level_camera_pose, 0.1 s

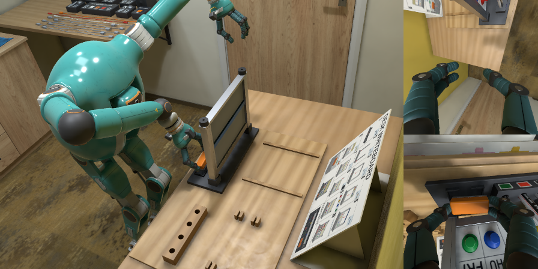R -128 910 931, 43 90 -9, 43 -12 90, 65, tips 0 -43 146, 12 39 147, -12 39 147. L 41 641 1268, 40 89 -21, -78 46 43, 45, tips 0 32 146, 12 -30 146, -12 -31 147. Base. Camera 980, -9 65 75, 99 14 0
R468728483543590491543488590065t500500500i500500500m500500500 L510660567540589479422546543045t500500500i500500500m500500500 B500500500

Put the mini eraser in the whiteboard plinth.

R468728483544589491543488590050t500514499i500488499m500489499 Lt500499500m500501500
